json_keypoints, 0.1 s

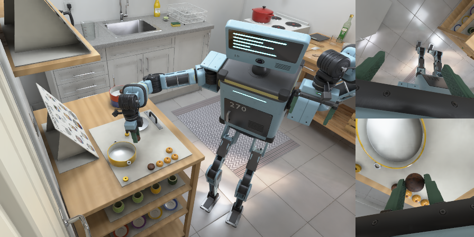R 547 -393 123, -5 13 -99, -89 -46 -1, 36. L 341 266 435, 0 0 -100, 0 -100 0, 110. Base. Camera 1240 226 970, -69 -39 -62, -53 84 6
{"right": {"points": [552.6, -408.0, 242.3, 571.4, -380.2, 123.8, 521.9, -405.6, 123.0]}, "left": {"points": [340.7, 266.1, 554.5, 341.1, 200.7, 434.7, 340.8, 330.7, 434.3]}, "base": [0.0, 0.0, 0.000]}

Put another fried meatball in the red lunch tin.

{"right": {"points": [521.2, -442.3, 262.2, 538.8, -414.8, 143.6, 490.5, -439.2, 143.1]}, "left": {"points": [340.7, 265.9, 554.6, 341.1, 200.6, 434.7, 340.9, 330.6, 434.4]}, "base": [-0.1, -0.2, 0.000]}
